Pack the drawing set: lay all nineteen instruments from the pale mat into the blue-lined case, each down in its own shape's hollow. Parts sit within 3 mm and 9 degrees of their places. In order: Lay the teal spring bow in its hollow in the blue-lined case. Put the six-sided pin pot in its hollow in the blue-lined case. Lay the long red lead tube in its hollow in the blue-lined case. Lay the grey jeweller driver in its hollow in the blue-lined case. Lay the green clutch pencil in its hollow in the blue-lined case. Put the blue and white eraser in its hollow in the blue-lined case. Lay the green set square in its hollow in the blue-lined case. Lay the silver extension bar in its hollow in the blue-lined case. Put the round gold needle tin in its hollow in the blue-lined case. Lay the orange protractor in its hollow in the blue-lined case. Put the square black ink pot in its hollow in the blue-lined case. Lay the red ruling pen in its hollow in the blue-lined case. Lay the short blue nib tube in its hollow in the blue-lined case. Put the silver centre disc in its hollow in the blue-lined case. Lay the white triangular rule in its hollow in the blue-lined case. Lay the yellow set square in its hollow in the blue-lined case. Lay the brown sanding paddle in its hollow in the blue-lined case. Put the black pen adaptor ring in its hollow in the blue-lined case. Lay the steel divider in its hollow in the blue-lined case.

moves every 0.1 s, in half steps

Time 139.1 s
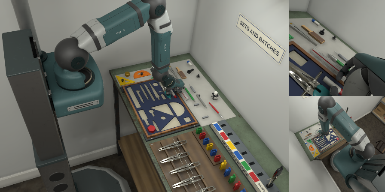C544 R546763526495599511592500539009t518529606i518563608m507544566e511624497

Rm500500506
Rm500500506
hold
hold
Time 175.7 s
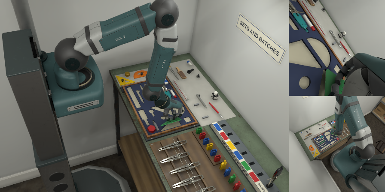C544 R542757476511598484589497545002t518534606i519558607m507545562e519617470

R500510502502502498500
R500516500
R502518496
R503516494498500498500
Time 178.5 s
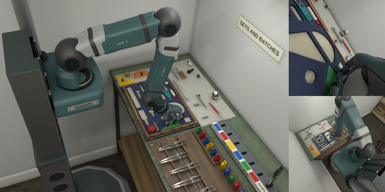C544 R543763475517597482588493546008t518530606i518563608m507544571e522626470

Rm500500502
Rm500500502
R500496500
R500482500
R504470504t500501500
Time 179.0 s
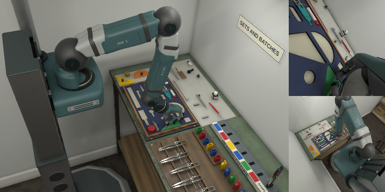C544 R543762475517597482588493546008t518530606i518563608m507543574e522624470

R520474520504500502500
R536486540506500503500
R552494555509500507500
R561498564509502507500
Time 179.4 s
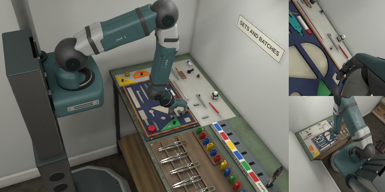C544 R550758483514598486589494546007t518531606i518563608m507543574e519619473

R566498571511504507500
R568500575511504509500
R568500577511504509500
R568500573511506509500
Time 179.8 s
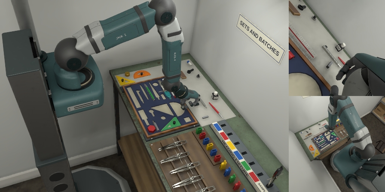C544 R565758499507600494590497543007t518531606i518563608m507543574e518621480

R561500568511506507500
R557498562509506507500
R550500555507506505500
R541504546506504503500
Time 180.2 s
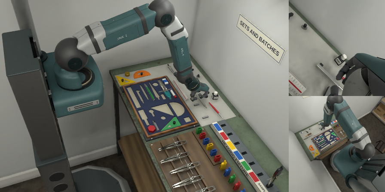C544 R577759512501600500592500538007t518531606i518563608m507543574e518626484

R527514531504504502500
R516520516502502502500
R507516507
hold
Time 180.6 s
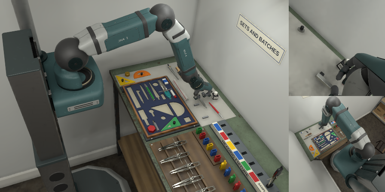C544 R581762517499600502593500537007t518531606i518563608m507543574e518631486

hold
hold
R498510500502502500500
R498518500
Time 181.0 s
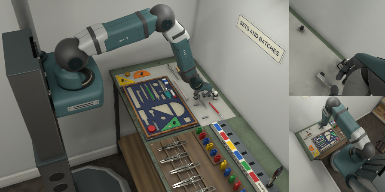C544 R581763517499600502593500536007t518531606i518563608m507543574e519632486

R500520500
R500518500
R500516500
R500512500
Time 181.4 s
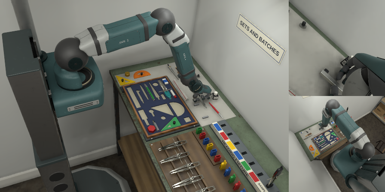C544 R581767517499600502593500536007t518531606i518563608m507543574e519636487

hold
hold
Rt500504500i501495500
hold
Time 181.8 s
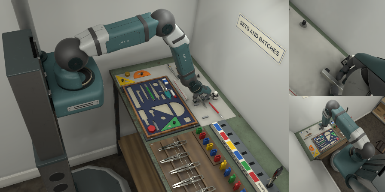C544 R581767517499600503593500536006t518532606i518562608m507543574e519636487

Rt500504500i500495500
Ri500495500
Ri500495500
Rt500497500i500499500
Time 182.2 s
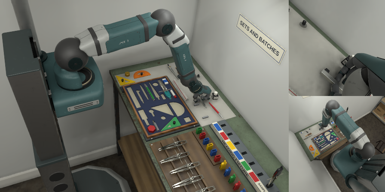C544 R581767517499600503593500536000t518535607i518556608m507543574e519636487

Rt500500498i500499498
Rt501504497i501496497m500500497
R500498500t501506497i501494497
R500484500m500500497
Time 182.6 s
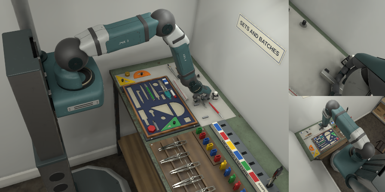C544 R581767517499600502593500536000t518535605i519555607m507544572e519636487

R496470500t500506498i501494497m500500497
R480460500502502500500i501493497m500500497
R460456502504502502500t500507497m500500497
R438460505506504501500m500500497
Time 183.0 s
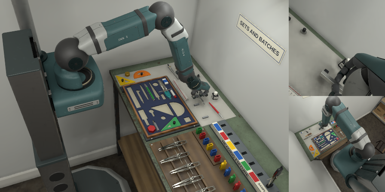C544 R576760518499600504594499535000t518535606i519555608m507544568e517627487

R420470506508504503500
R406482506510504503500t501507497m500500497
R398492507510504503500
R394498507510504503500
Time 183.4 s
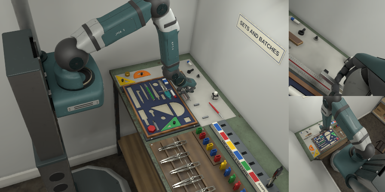C544 R557755519498599511595498532000t518535606i519555608m507544565e512618490

R394500509511502505500m500501498
R394500509511500505500
R394502509511500505500
R394502509511500505500
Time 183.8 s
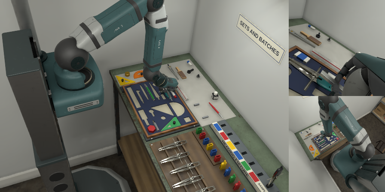C544 R534755520495598519595498531000t518535606i519555608m507545563e508616496

R394502509511498505500
R400500509511496505500
R410500507509496505500
R422504508509494505500
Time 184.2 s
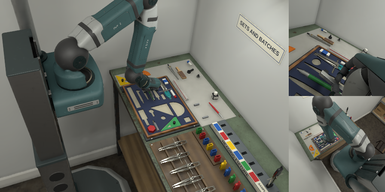C544 R513755521491596526594499533000t518535606i519555608m507545563e503618504

R435508509506494503500
R452516507504496504500
R468522503502498504500
R484514502
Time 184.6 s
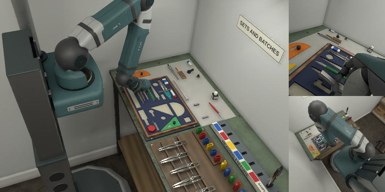C544 R502758522488595530593500536000t518535606i519555608m507545563e500624510

hold
hold
R500500500
R502500500502500500500
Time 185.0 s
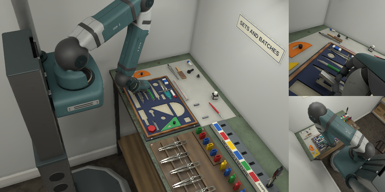C544 R501759522488595530593500536000t518535606i519555608m507545563e500625511

R502500500502502500500t501506497
R502502500504504502500t501505498i501494497
R500502498504506502500i501495497
R500502498504506502500
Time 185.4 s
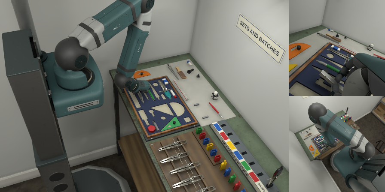C544 R501759522488594533594500533000t518535606i519555608m507545563e501626511

R500508500t500504498
R500514500
R500516502
R500516502
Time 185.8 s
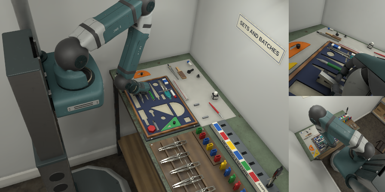C544 R502762522488593534595500532000t518535606i519555608m507545563e501629511

R500514502500500500500
R500512500t501503499i501497498
Rt500501500i500499500
Rt500499500i500501500
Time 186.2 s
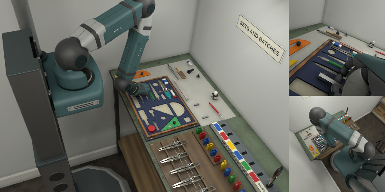C544 R501764522488593534595500533000t518534607i519555608m507545563e502632512

R500500500t500497500i500503500
Rt500495501i500504499
Rt500497500i499506500m500500502
Rt500500499i499504500m500499506
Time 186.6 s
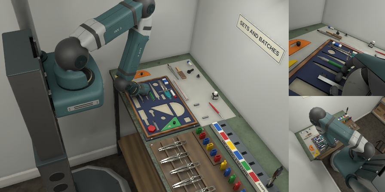C544 R501764522488593534595500533007t518530607i518560608m507544564e502632512

Rt500502499
Rm499500506
Rm499500506
hold
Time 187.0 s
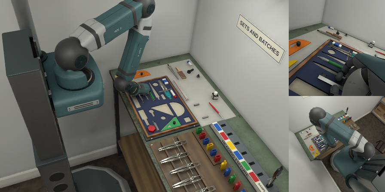C544 R501764522488593534595500533006t518532606i518562608m506543572e502632512

Rm500500502
Rm500500501
R500496500m500500501
R500484500
R498472502500498498500t499494501i499506500
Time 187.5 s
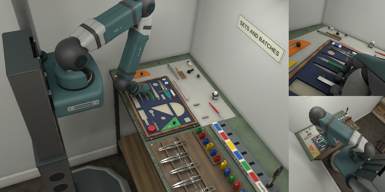C544 R502762523488593534595500533005t518532606i518562608m506543574e501630511

R496474517496488496500t499490501i499510500
R491482533491478493500t499491501
R485492544489468489500
R479498546487464487500t500498500
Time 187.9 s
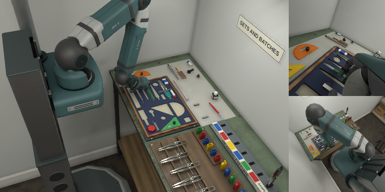C544 R500758528489596527588497547020t517523607i517571608m506543574e496624514

R477498551485460488500t500499499
R476498555484458486500
R476498559486458483500
R476500559486458483500
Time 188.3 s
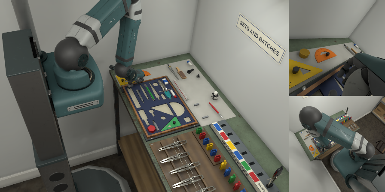C544 R495758539494599513570495572021t517522606i517572608m506543574e488621519

R474500559486458483500
R474498559488460483500
R474498561488460483500
R474500559488460483500
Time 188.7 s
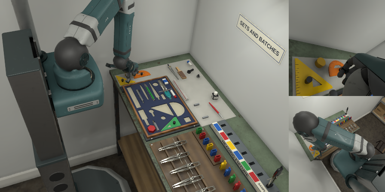C544 R490758551505600503543496590021t517522606i517572608m506543574e479619523

R476500555490462483500
R477498551492466485500
R481500544493470487500
R484506536493476489500
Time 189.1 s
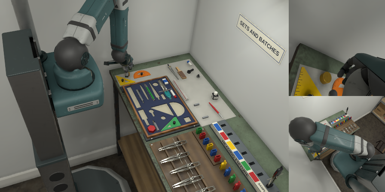C544 R486758562517599498518498598021t517522606i517572608m506543574e473618526

R487514526495484492500
R492520515498490496500
R495514509500494498500
R498506502
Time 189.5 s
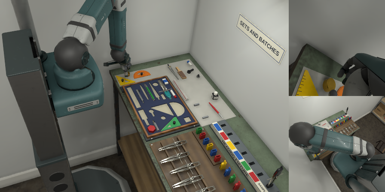C544 R485762566521598497509501600021t517522606i517572608m506543574e471622529

hold
hold
R500504498
R500510498
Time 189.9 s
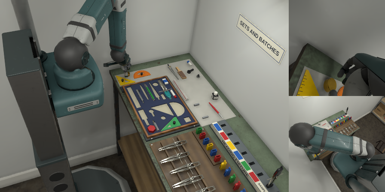C544 R484762566521598498509500600021t517522606i517572608m506543574e471622529

R502514498
R502516500
R500516500500500500500
R500512500
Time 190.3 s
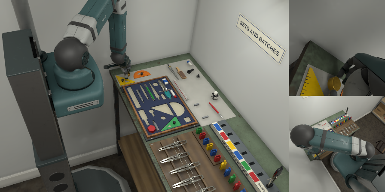C544 R485766566521598498509500600021t517522606i517572608m506543574e471625530

hold
hold
Rt500505500i500495500
hold
Ri501495500
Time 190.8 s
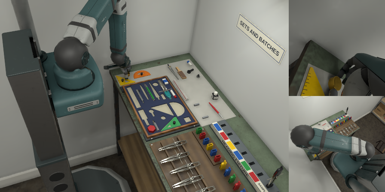C544 R485766566521598498509500600016t517525606i517568608m506543574e471626530

Ri501495500
Ri500497500
Rt500499500i500498499
Rt500501499i500497498m500500497
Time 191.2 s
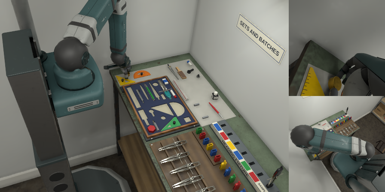C544 R485766566521598498509500600014t517526606i517566608m506543574e471626530

Rt501502499
R500498498t501505499i501495499m500500497
R500486498i501495499m500500497
R504472498m500500497
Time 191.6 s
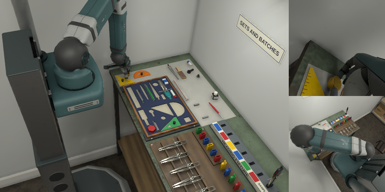C544 R485765566521598498509500600013t517527606i518565608m506543570e471625529

R519464490502500496500m500500497
R536464478501500492500m500500497
R555472468501500488500
R570482460500500484500m500500497
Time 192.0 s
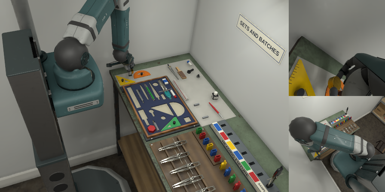C544 R492758562527596499509499600012t518527607i518565608m506543566e475619525

R582492453498500480500
R585498451498500478500
R583500451498502480500m500501498
R578500454496502480500
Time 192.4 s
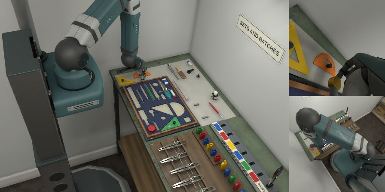C544 R510757552541591497510499600012t518527607i518565608m506544564e486619520

R568502461496500482500
R557506466497502486500
R540514476497502490500
R524520483497500492500
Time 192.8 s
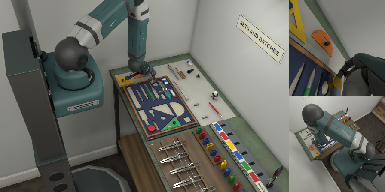C544 R522758545550586495510500599013t518527607i518565608m506544563e493622516

R513514493500500496500
hold
hold
hold
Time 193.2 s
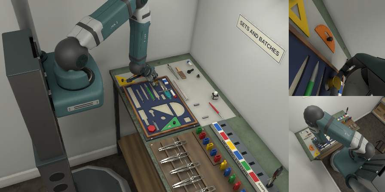C544 R524760544552586495510500599013t518527607i518565608m506544563e495625515

R500502500500498498500
R500506500500496496500
R500510500
R500514500
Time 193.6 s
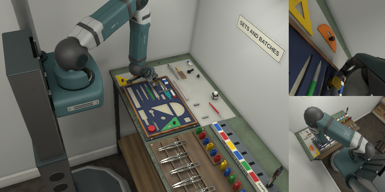C544 R524761544553585495509500600013t518527607i518565608m506544563e495626516

R502512500
R504508500t500502499i501496498
R502506500500500500500t500501500i500499500
Rt500499500i500501500
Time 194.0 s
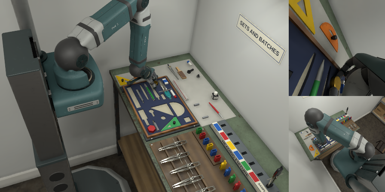C544 R524763545553585495509500600013t518527607i518566609m506544563e495628516

Rt500496501i500503500
Rt499494500i499505500
hold
hold
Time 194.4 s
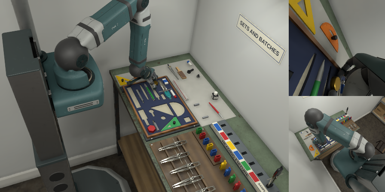C544 R524763545553585495509500600021t517521607i517570608m506544563e495628516

Rt500501500i500502500
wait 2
R500484500
R498472502t501505499i501495499m500499512
R488476515500498504500
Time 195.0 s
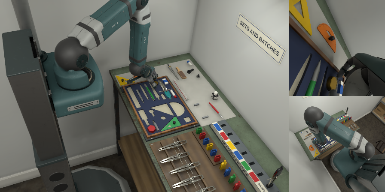C544 R524760545553585495509500600019t517523607i517570608m506544565e495625516

R473488531501498508500i500495500m500500509
R463494546501498514500t500502500i500497500
R456498555502498516500
R452500557502498516500t500502500
